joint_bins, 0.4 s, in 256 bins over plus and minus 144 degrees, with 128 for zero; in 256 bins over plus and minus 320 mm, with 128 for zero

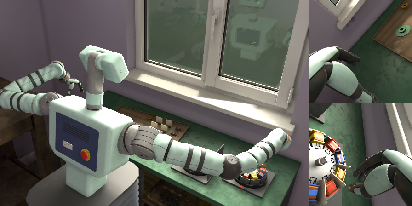R joints 40 74 -16 58 125 -78 -51, 559 -556 871, 17 -15 -97, 67 74 0, 13, tips 13 26 105, 20 52 105, 5 52 105. L joints -33 75 55 128 104 -82 43, 357 457 970, 0 0 -100, -100 0 0, 81, tips 13 10 103, 18 -89 104, 3 -90 105. Torso joints 191. Base. Camera -662 -787 1782, 72 50 -49, 58 -82 1

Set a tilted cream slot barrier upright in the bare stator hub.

128 128 128 128 128 128 127 41 128 128 128 128 128 128 128 128 128 128 128 128 128 128 128 128 255 128 128 128 128 128 128 128 128 128 128 128 128 128
